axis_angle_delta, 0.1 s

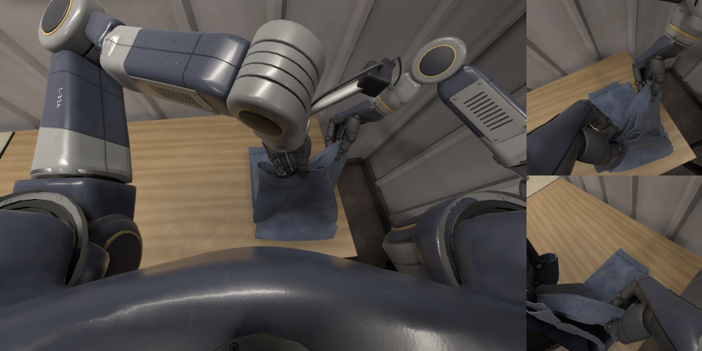R 332 -182 1130, -67 22 -71, 70 51 -50, 5, tips 13 33 125, 22 53 126, 3 54 126, -13 48 122, -28 49 109. L 256 -82 1193, -35 -34 -87, -90 -12 41, 4, tips 15 -34 126, 21 -52 126, 4 -53 127, -13 -48 122, -28 -49 110. Base. Head 0 66. Camera 93 -2 1523, 41 0 -91, 0 -100 0

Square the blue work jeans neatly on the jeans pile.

right position: -1.1 -1.0 0.7; rotation: -0.56 -0.26 -0.78 5.7; gripper: 0.0; thumb: 0.5 2.2 -0.8; index: -0.2 -1.3 -0.5; middle: 0.1 -0.7 -0.3; ring: 0.0 0.0 -0.1; little: 0.0 0.0 0.0
left position: 0.0 0.1 0.1; rotation: -0.87 0.23 0.43 0.2; gripper: 0.0; thumb: 0.2 -2.5 -0.9; index: -0.1 1.3 -0.5; middle: 0.1 0.9 -0.4; ring: 0.0 0.1 0.0; little: 0.0 0.0 0.0
base: 0.0 0.0 0.0
